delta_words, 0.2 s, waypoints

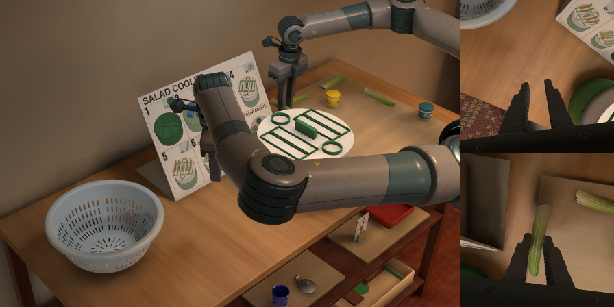R 189 1091 1753, -1 100 0, 74 1 67, 22. L -17 956 1241, 3 98 20, 12 -21 97, 26. Base. Camera 1172, 1 59 81, 100 -2 0

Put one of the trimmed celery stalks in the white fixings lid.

R left 4 up 63 near 40 tipaway 0 close 1 L right 0
